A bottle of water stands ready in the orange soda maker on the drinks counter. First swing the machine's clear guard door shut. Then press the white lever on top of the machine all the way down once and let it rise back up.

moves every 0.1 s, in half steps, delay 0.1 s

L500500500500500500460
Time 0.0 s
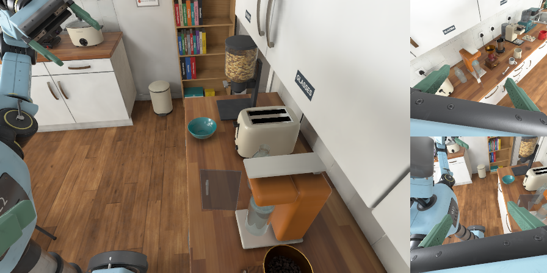C543 R440549274481551584598499522110e435586193 L428545377580544459442539429110e340569436

L502508504500500500460
L506520510500500500460
L518538516
L530556518498498502500
L544572516498498504500
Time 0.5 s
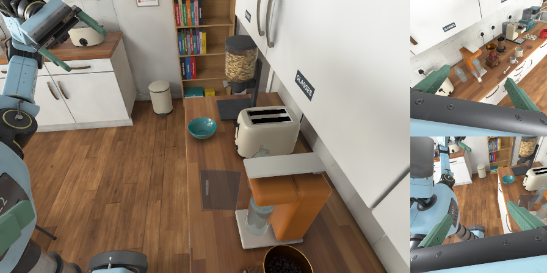C543 R440549274481551584598499522110e435586193 L430550379580544459442539429110e343574439

L554580512498498504460
L560582506498496506460
L562582502498496506460e540540512
L562582500498496506460e534532506
L562578500498496506460e542534504
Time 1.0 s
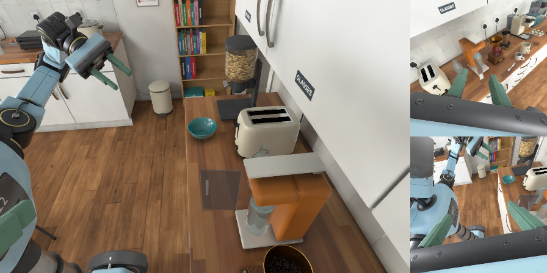C543 R440549274481551584598499522110e435586193 L446573381579547460442534426036e356589444

L564582498496496508472e556546504
L566580496496494510500e566556502
L566580496496494510500e566558494
L566576494496494510500
L566578492494492510500
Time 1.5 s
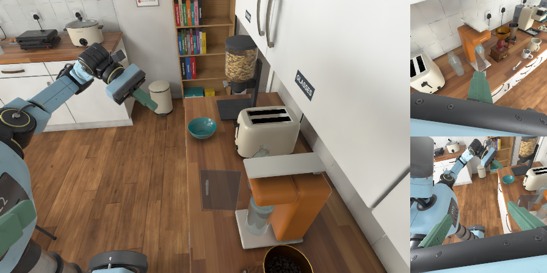C543 R440549274481551584598499522110e435586193 L462594381576552461442528423000e371602444

L566578490494492510500
L566578488494492512500
L566576486494492514500
L564576484494492514500
L564576482494492514500
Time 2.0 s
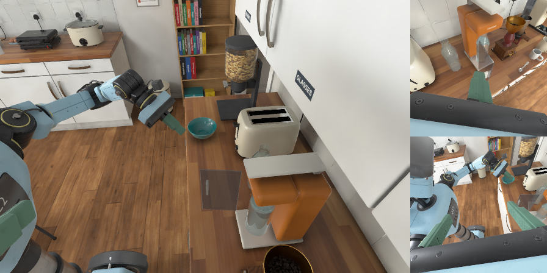C543 R440549274482551584598499522110e435586193 L482618377572559464446516418000e388618438

L564578478494490516500
L562578476492490516500
L554572472492490514500
L546562470494492514500
L534546474496494510500
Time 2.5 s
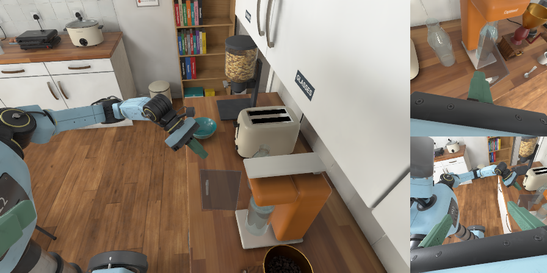C543 R440549274482551584598499522110e435586193 L498639370566567465451502413000e402629427

L522532478
L510516488
L502506496
L500500500
hold
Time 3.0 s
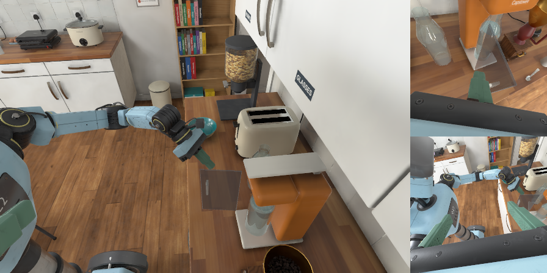C543 R440549274481551584598499522110e435586193 L502645366564568466453500412000e407633422

hold
L498502492
L494506478
L492508464500498500500
L492506454500496500500
L496506448498492498500
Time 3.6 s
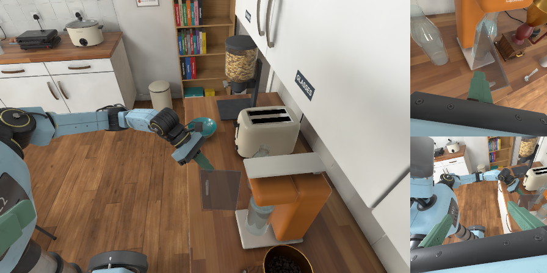C543 R440549274481551584598499522110e435586193 L502646362565568466454500411000e408634420

L500502446498490498500
L506500446500488498500
L514500446500488498500
L520500450498488498500
L526500452498488498500
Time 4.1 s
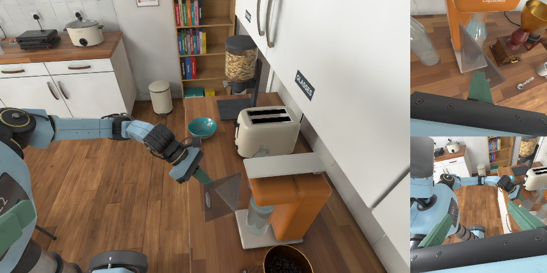C543 R440549274481551584598499522110e435586193 L503646347569567472462500407000e415638411

L534500456500488498500
L540500460500488498500
L542500466500490498500
L544500472498490498500
L544498480498490498500
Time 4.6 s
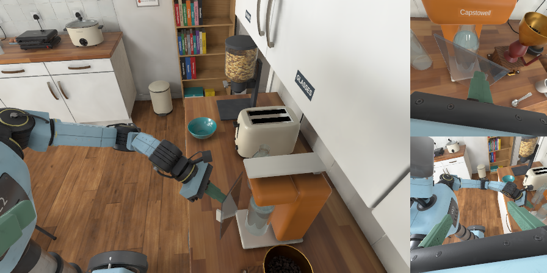C543 R440549274481551584598499522110e435586193 L511646337572566479472500404000e424639397

L538500488500490500500
L532500492500492498500
L528500496500494498500
L522500498500494498500
L520500500
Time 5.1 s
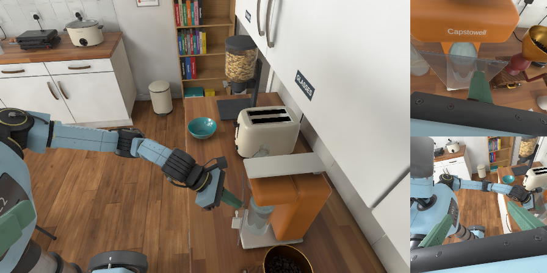C543 R440549274481551584598499522110e435586193 L522646332575565485480500402000e430636388

L512500498500498500500
hold
L500500500
hold
hold
L494494502
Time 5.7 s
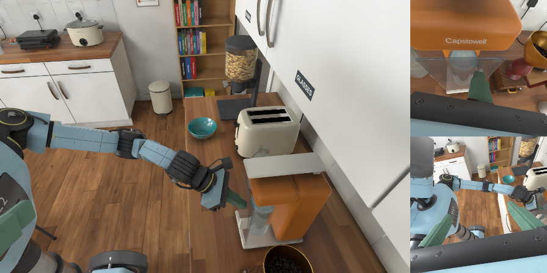C543 R440549274481551584598499522110e435586193 L525646332575564487483500402000e431635386

L484484502
L472468504
L462450506500500502500
L462436506
L472424508500500502500
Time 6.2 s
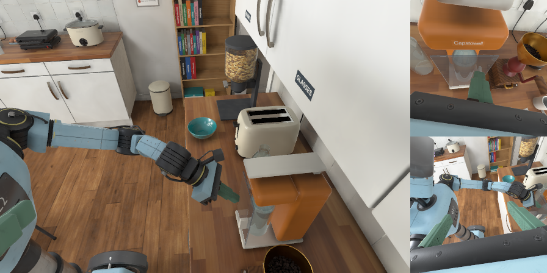C543 R440549274481551584598499522110e435586193 L519640333575565487483500402000e430634389

L482420508
L490416508500500502500
L496418508500500504500
L502418510
L510424512502500502500
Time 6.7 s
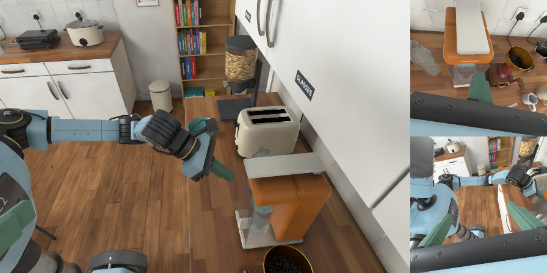C543 R440549274481551584598499522110e435586193 L515615336574566487483500402000e435623390

L520434514
L534448514500500502500
L544462510
L548480508
L548500504
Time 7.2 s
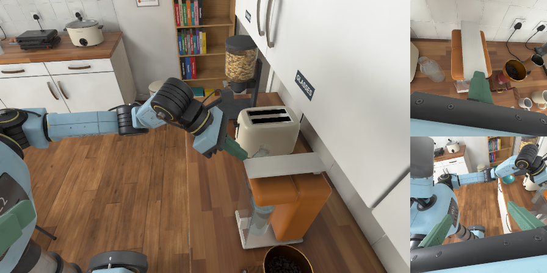C543 R440549274481551584598499522110e435586193 L523601339573568487483500401000e439610387

L540516504
L530526504
L518532502
L510534500
L504532500
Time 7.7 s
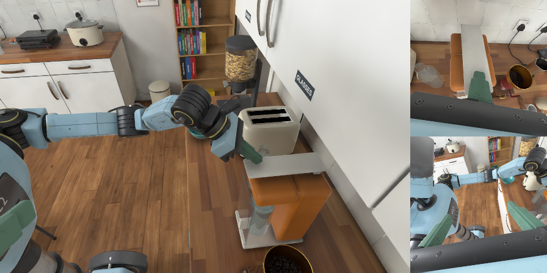C543 R440549274481551584598499522110e435586193 L531606340572568487483500402000e440609384

L498530500
L498532500
L500532500
L500534502
L500534502
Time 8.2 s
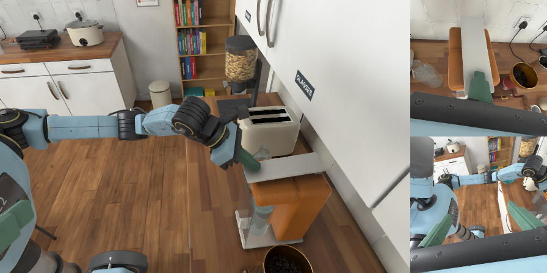C543 R440549274481551584598499522110e435586193 L531613340573567487483500402000e439613385

L500534502
L500532502
L498532502
L498532500
L498532500
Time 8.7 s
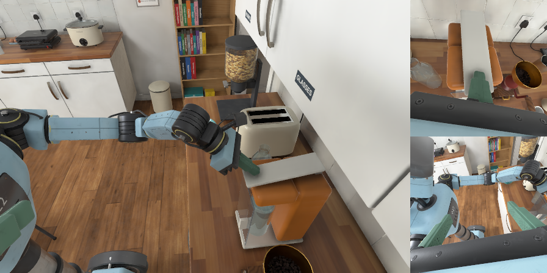C543 R440549274481551584598499522110e435586193 L531617340574565487483500402000e438617386

hold
hold
L498518500e502504490
L498504500
L498486500
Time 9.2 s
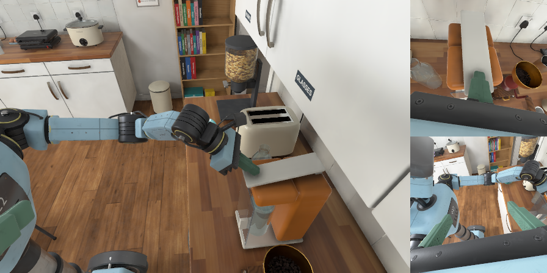C543 R440549274481551584598499522110e435586193 L531617340574566487483500402000e438617386

L498470500
L498466502
L496464502
L484460502
L470458502500500504540
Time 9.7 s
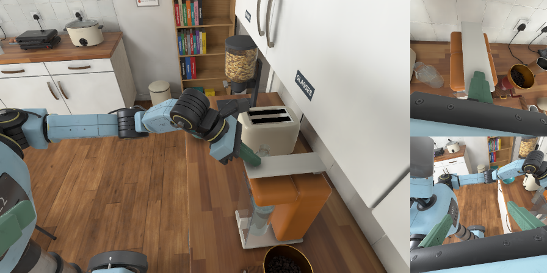C543 R440549274481551584598499522110e435586193 L530607340573567487483500401000e440611384

L448458502500500502540
L428466504500500500540
L414476508500500500540
L408482508500500500540e484500546
L412490506500500502540e482490550
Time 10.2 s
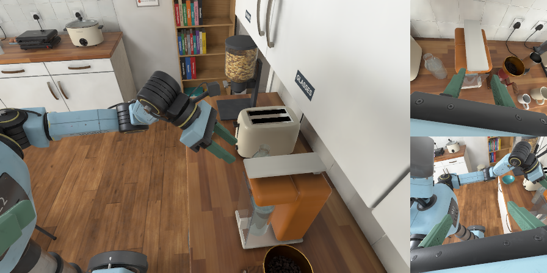C543 R440549274481551584597499522110e435586193 L513598341573567487483500402058e438610391

L422494504500500502540e482486546
L440498502500500502530e486486534
L460500502e490486524
L480500502e494492514
L494500500500500500500e498496504
